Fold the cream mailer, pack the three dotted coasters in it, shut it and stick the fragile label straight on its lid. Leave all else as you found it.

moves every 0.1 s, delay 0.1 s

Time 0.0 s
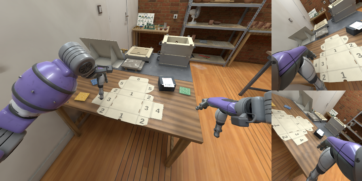C542 R573586307500600500492500600096t515488623i521606624m504606625r487607622e624501239 L465578345500600500507500400096t515512623i521394624m504394625r487393622e415564277 E496542

hold
B501501498
B502505494
B504511489
B506517484
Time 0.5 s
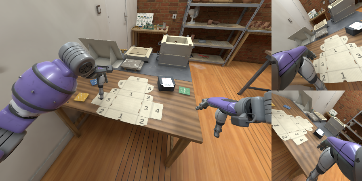C542 R573587307500600500492500600096t515488623i521606624m504606625r487607622e624501239 L465578345500600500507500400096t515512623i521394624m504394625r487393622e414564277 E496542

B508521479
B510525474
B512529469
B513532467
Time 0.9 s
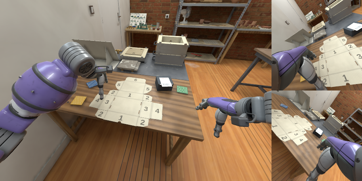C542 R573586307500600500492500600096t515488623i521606624m504606625r487607622e624501239 L465578345500600500507500400096t515512623i521394624m504394625r487393622e415564277 E496542

B513534465
B514535463
B515536462
B515536463
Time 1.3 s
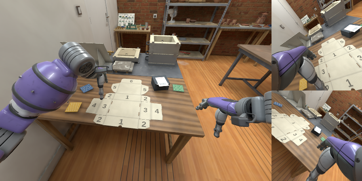C542 R573586307500600500492500600096t515488623i521606624m504606625r487607622e624501239 L465578345500600500507500400096t515512623i521394624m504394625r487393622e415564278 E496542

B514535464
B513533466
B512530468
B510526473
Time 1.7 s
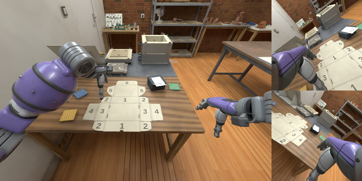C542 R573586307500600500493500600096t515488623i521606624m504606625r487607622e625501239 L465578345500600500507500400096t515512623i521394624m504394625r487393622e415564277 E496542

B509522478
B507518481
B505512487
B503507493
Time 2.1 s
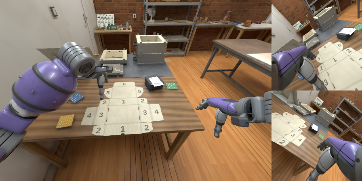C542 R573586307500600500493500600096t515488623i521606624m504606625r487607622e625501238 L466578345500600500507500400096t515512623i521394624m504394625r487393622e416564277 E496542

hold
hold
hold
hold
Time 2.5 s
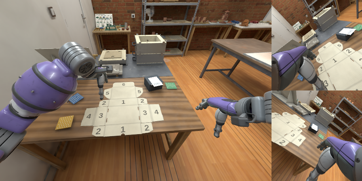C542 R573586307500600500493500600096t515488623i521606624m504606625r487607622e624501239 L465578345500600500507500400096t515512623i521394624m504394625r487393622e415564277 E496542

hold
hold
R500500501
R501500503501500500500
R503499508503500500500
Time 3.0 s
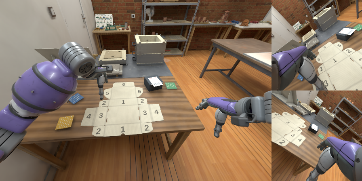C542 R573586308500600500492500600096t515488623i521606624m504606625r487607622e625502239 L465578345500600500507500400096t515512623i521394624m504394625r487393622e415564277 E496542

R504498513504501500500e505514499
R505498516505501499500e507522499
R507498520507501499500e507525499
R509497524508502499500e507529500
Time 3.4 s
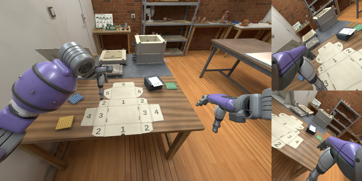C542 R575585314501600507494493600096t515488623i521606624m504606625r487607622e627510238 L465578345500600500507500400096t515512623i521394624m504394625r487393622e415564277 E496542

R510497527508503498500e508534500
R511498529509504498500e506539502
R512498531509504498500e504543504
R513499532509505498500
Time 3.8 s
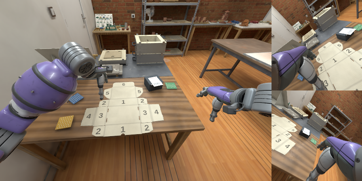C542 R580584326504598519498481598096t515488623i521606624m504606625r487607622e629526239 L465578345500600500507500400096t515512623i521394624m504394625r487393622e415564277 E496542

R512502532508506499500
R512503533507507499500
R510506531505508498500
R506510530504508498500e481553519
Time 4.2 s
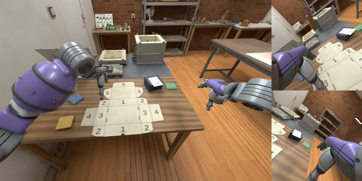C542 R586585341508595529507471595096t515488623i521606624m504606625r487607622e626547244 L465578345500600500507500400096t515512623i521394624m504394625r487393622e415564277 E496542

R502513529502508499500e476552521
R498515527500508500500e471548523
R491517526498507500500e465546525
R484518523497506500500e460541526
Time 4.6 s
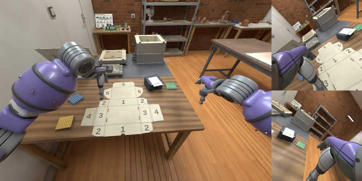C542 R586591353512595529518470594096t515488623i521606624m504606625r487607622e614569254 L465578345500600500507500400096t515512623i521394624m504394625r487393622e415564277 E496542

R477520521495505500500e456537527
R472520518493504500500e453531527
R465518515492502500500e452525526
R459516513491500501500e449520525
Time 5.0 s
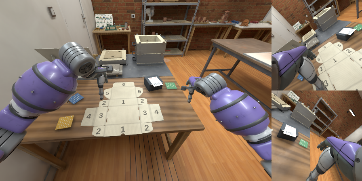C542 R576599361513597519524478595096t515488623i521606624m504606625r487607622e594582266 L465578345500600500507500400096t515512623i521394624m504394625r487393622e415564277 E496542

R455515510491498501500e449515523
R453511507491497500500e450510521
R452508504491496500500e452505519
R452505502491496500500e454502517
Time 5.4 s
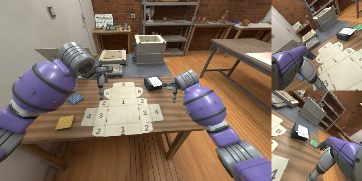C542 R556605365512599505521492597096t515488623i521606624m504606625r487607622e572587276 L465578345500600500507500400096t515512623i521394624m504394625r487393622e415564277 E496542

R454502500491495500500e457499514
R457500498492495500500e461497512
R461498497493495500500e467495509
R465499496494495499500e471496507
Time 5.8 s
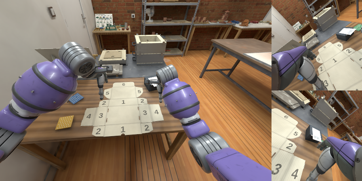C542 R537606364511599493514505599096t515488623i521606624m504606625r487607622e555586281 L465578345500600500507500400096t515512623i521394624m504394625r487393622e415564277 E496542

R472497496496496499500e477496505
R479498496496497500500e483497503
R486497498498497500500e488497502
R492499499
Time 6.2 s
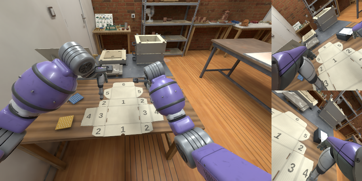C542 R526605362513598488509511599096t515488623i521606624m504606625r487607622e547584282 L465578345500600500507500400096t515512623i521394624m504394625r487393622e415564277 E496542

R497500499
R500501500499500500500
R501500500
hold
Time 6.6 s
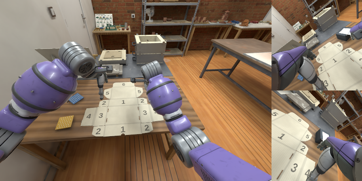C542 R524605362513598487508512599096t515488623i521606624m504606625r487607622e547584283 L465578345500600500507500400096t515512623i521394624m504394625r487393622e415564277 E496542

hold
Ri499500500m500491500r500498500
Ri497500500m500470494r500475500
Ri495500500m501447474r501445484
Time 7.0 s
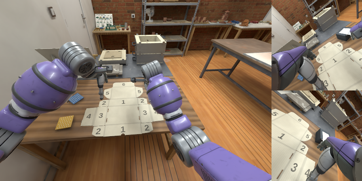C542 R525605362513598487508512599096t515488623i520606624m504594625r487600622e547584283 L465578345500600500507500400096t515512623i521394624m504394625r487393622e415564277 E496542

Ri495500500m502449453r502441459
Rm502470457r502462446
Rr501489464
Rr501498484
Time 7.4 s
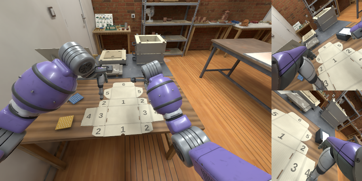C542 R525605362513598487508512599072t515488623i515605624m506544576r489541571e547584283 L465578345500600500507500400096t515512623i521394624m504394625r487393622e415564277 E496542

Rm500500498r501500495
hold
R500502500 L497505501
R500511500e507502498 L484522506498497502500
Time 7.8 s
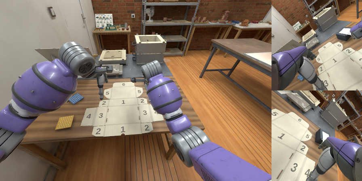C542 R525605362513598487508512599072t515488623i515605624m506544574r490540566e547584283 L465579345500600500507500400096t515512623i521394624m504394625r487393622e415564277 E496542

R500519500e512503497 L470540510496495504500
R500522500e514504497 L464548512495495504500
R500522500e514503497 L463548513495495504500
R500520500e513501498 L464547512495495504500
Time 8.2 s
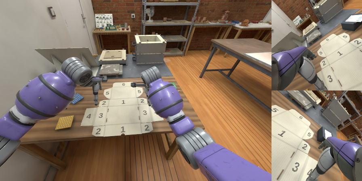C542 R525614362513598487508512599072t515488623i515605624m506544574r490541566e552585282 L451598350494600492515493401096t515512623i521394624m504394625r487393622e412568272 E496542

R501519500501500501500e512500498 L465548511495494504500
R500519500e512500499 L469549510496495504500
R500520500e510500500 L475549508497496503500
R501525500e505503497 L486546504499498502500
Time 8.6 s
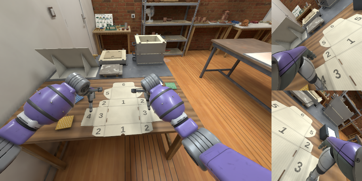C542 R525622362513598487508512599072t515488623i515605624m506544574r490541566e557585281 L437619354490598485523487403096t515512623i521394624m504394625r487393622e413571270 E496542

R500527499500500500500e500504495 L496541501
R500517499 L500524500
hold
R500500500
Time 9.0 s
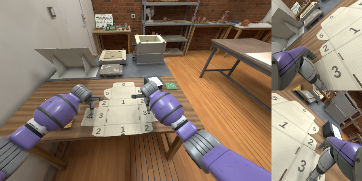C542 R525630362513598487508512599072t515488623i515605624m506544574r490541566e557586280 L436630354489598485523488403096t515512623i521394624m504394625r487393622e415575269 E496542

hold
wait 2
R501508500 L501508501
R501515501 L502515501
R501516500 L502515500
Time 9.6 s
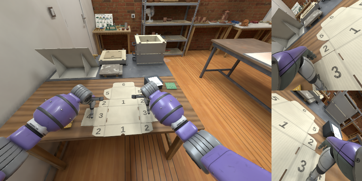C542 R525632362513598487508512599072t515488623i515605624m506544574r490541566e557587280 L436633355489598485523488403096t515512623i521394624m504394625r487393622e417576269 E496542

R500511500 L500511500
R500509500 L500509500
R500507500 L500509499
R500506500 L500509499
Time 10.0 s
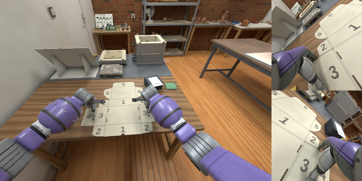C542 R525637362513598488508511599072t515488623i515605624m506544574r490541566e556588279 L436636355489598486523489403096t515512623i521394624m503395625r487393622e417577269 E496542

Lm501498501
Ri501500500
hold
R501505500i502501500 Lm502497501
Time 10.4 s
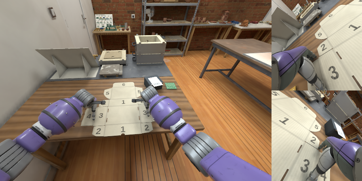C542 R525637363513599489507510599072t515488623i514605624m506544574r490541566e556588279 L436636356489599488523491403096t515512623i521394624m503395625r487393622e417577269 E496542

Lm502496501
hold
R501503495i502501500 L500504494
R502501490i503501500 L501501489m502495501
R504500485i502498501 L503500485
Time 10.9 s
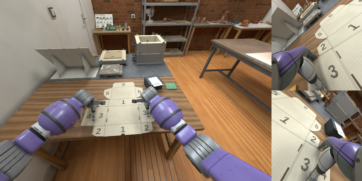C542 R525637360513599489507510599074t515488623i516609623m506544574r490541566e557589277 L436636353489599487523490403096t515512623i521394624m504389625r487393622e416577267 E496542

R506500481498501500500i501496501 L505500482m501502501
R508501477 L507501480498501500500m501504501
R509502473499502500500i500497501 L509501477498502500500m500505500
R511502471i500497501 L510501475m500505500
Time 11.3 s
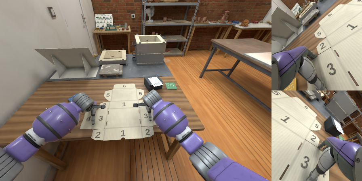C542 R528636351513599488509511599073t515488623i517608623m506544574r490541566e563594270 L439635345488598486522489403096t515512623i521394624m505390626r487393622e413579262 E496542

R512502469i499495501 L510501473499501499500m500505500
R512502469499501500500i499494502 L510501473m500504500e489501487
R511502470498502500500i499493502 L510501475499501500500
R509502474i500492502e514504484 L509501479499502500500
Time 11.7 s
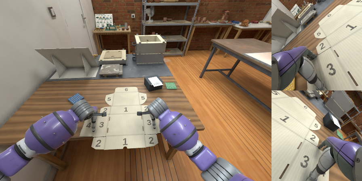C542 R533636338512599488511510599072t515488623i515606623m506544574r490541566e570598260 L444635334488598486520489403096t515512623i521394624m505394625r487393622e408580256 E496542

R508500479i500491502 L507499483m500502500
R505488492498501499500i500491502 L503488495
R503474504i500492502 L499476506m499501501
R501476508i500503500 L498479509m499498500
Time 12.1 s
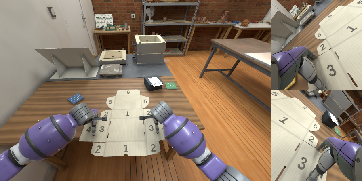C542 R535631335513598487512511599067t515488623i515596626m506544574r490541566e572597260 L445630331489598486519489403096t515512623i521394624m505396625r487393622e407579255 E496542

Ri500509499
Ri500509498
hold
R500500501500501501500 L502500499500501500500
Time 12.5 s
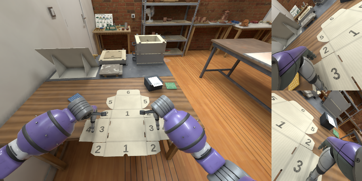C542 R535628335513598486512512599071t515488623i515604624m506544574r490541566e572597261 L445628332489598486519488403096t515512623i521394624m504394625r487393622e407578256 E496542

R502497506496506508500 L519501493502511499500
R503495512491512517500 L539502485504523499500
R504494516488515521500 L549502482505528499500
R504494516488516521500 L550502481505529498500
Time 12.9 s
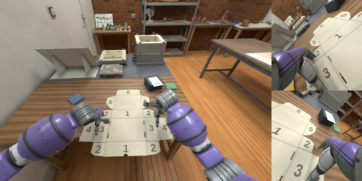C542 R535627339490596475522526594071t515488623i515605624m506544574r490541566e569596265 L458629327487599494492493401096t515512623i521394624m504394625r487393622e407580254 E496542

R504493516488516521500 L550502481505530498500e502503500
R504494515488516521500 L550501481505529498500e504502503
R504495515488516521500 L549501481505529498500e506503504
R504495515488516521500 L549502481505529498500e508504504
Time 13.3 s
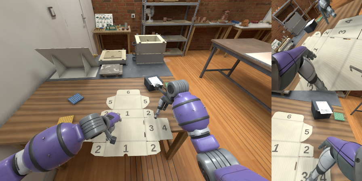C542 R536623346453581466531552580071t515488623i515605624m506544574r490541566e565592272 L480629319489599507450501414096t515512623i521394624m504394625r487393622e409581255 E496542

R503496514488515521500e505488514 L537507485508523495500e503505496
R503495514488516521500e508487514 L523511489511516492500
R504496514488516520500 L509515492511508490500
R503496514488516521500 L501516494511504489500
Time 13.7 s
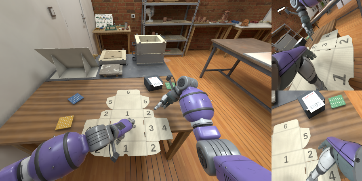C542 R536620352423555467528574561071t515488623i515605624m506544574r490541566e566587278 L492633315502597523430518430096t515512623i521394624m504394625r487393622e409584250 E496542

R502496513489516521500 L498510497507502492500
R501496513489516521500e504492508
R501497512488516520500e506492507
R502498512488515519500
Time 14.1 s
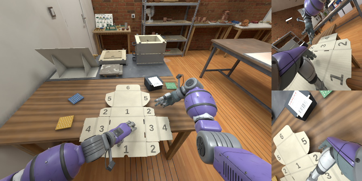C542 R535617358404523481514590541071t515488623i515605624m506544574r490541566e567583282 L492636314509595529431527433096t515513623i521394624m504394625r487393622e407585245 E496542

R494504507493510513500
R485511502498504505500
R481515498
R482514498 Lt500499500
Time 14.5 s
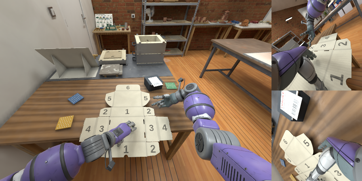C542 R531620360401510489506594534071t515488623i515605624m506544574r490541566e564583282 L492636314509595529431527433096t515513623i521394624m504394625r487393622e407585245 E496542

R488510498
hold
L500501500501500500500
hold
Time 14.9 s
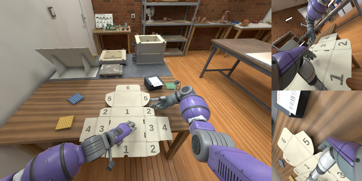C542 R527623359401510489506594534071t515488623i515605624m506544574r490541566e562584282 L492636314509595529431527433096t515513623i521394624m504394625r487393622e407585245 E496542

Lt500498501
L500500501
hold
hold
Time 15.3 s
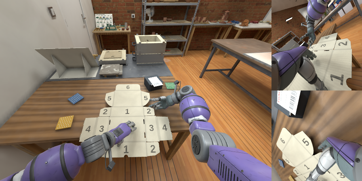C542 R527623359401510489506594534071t515488623i515605624m506544574r490541566e562584282 L492636314509595529431527433096t516512623i521394624m504394625r487393622e407585245 E496542

R493501500
R484502499
R478502498
R477501498
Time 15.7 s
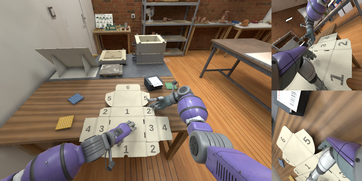C542 R522623359401510489506594534071t515488623i515605624m506544574r490541566e559586281 L492636314509595529431527433096t516512623i521394624m504394625r487393622e407585245 E496542

R478500497
R478500496 Lt499498500
R485500497 L500501503495499503500
R493500499i500501500 L500502507489498508500
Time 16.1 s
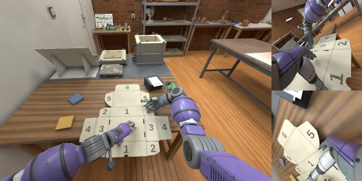C542 R513623358401511489506594534072t515488623i515605624m506544574r490541566e555588279 L492636315507596526431524432096t515511623i521394624m504394625r487393622e408585247 E496542

L500503511485500510500
L500503511484502510500t500502500
L497503509488508506500
L494507508491515501500
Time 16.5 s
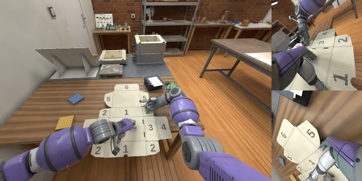C542 R513623358401510489506594534073t515488623i515608623m506544574r490541566e554588279 L491636318496600507426502433096t515512623i521394624m504396625r487393622e412580260 E496542

Ri500497501 L493509509493518499500m499497501
Ri500496502 L494508510495519500500m500496501
Ri500494502 L495508510496519501500m499495501
Ri500493503 L496509510496520501500m499493501
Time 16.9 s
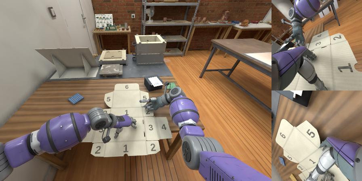C542 R513623358401510489506594534074t515488623i515609622m506544574r490541566e555588279 L489636323500600503410501456096t515512623i521394624m505398625r487393622e411572267 E496542

Ri500493502 L497509510496520502500m499492501
Ri500495502 L497509510496520502500m499491501
L497509509496520502500m498491501
L497509508496520502500m498491500
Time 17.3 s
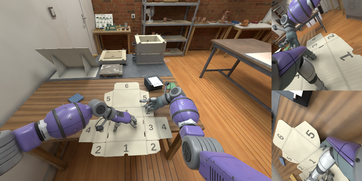C542 R513623358401510489506594534073t515488623i515608623m506544574r490541566e555588279 L488636327502600500401502485096t515512623i521394624m504395625r487393622e416570274 E496542

Ri500493502 L499509506496514503500
Lm499494500
L500509499499502504500
Ri501495502
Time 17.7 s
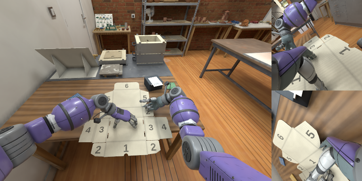C542 R513623358401510489506594534072t515488623i515606623m506544574r490541566e555588279 L488637329502600497400502498096t515513623i521394624m503391625r487393622e420570277 E496542

L500508498499500503500m500497501
Ri501494502 Lm500498501
hold
R500499499502500500500i500493502 L500509498m500499500
R499498496505498499500 L501510498499498504500
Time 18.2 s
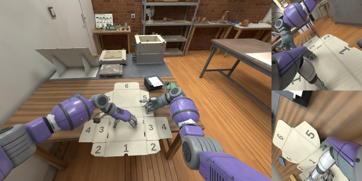C542 R513623358401510489506594534072t515488623i515606624m506544574r490541566e555588278 L488636329502600498400502498096t515513623i521394624m503391626r487393622e420570276 E496542

R500496491514495498500e507514482 Lt500499500m501500500
R501494484524492497500i500493502e519520471 Lm500500501
R501493479530490497500i501492502e528521465 L499510498
R501493477531490498500i500491502e533516465 Lm499501501
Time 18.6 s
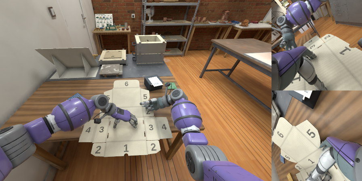C542 R514622353403518485506581558072t515488623i515605624m506544574r490541566e562595268 L488637329502600498400502496096t515513623i521394624m505391625r487393622e420570276 E496542

R501495478527490499500i500491502e526512470 L499510497501500503500
R502496481522491500500i500491503e515509476 L499510497505500503500m499502502
R501498482519494501500i501490503 L499510496510499504500
R500500482519497501500i501489503 L499509495515499504500t500498501m499502502
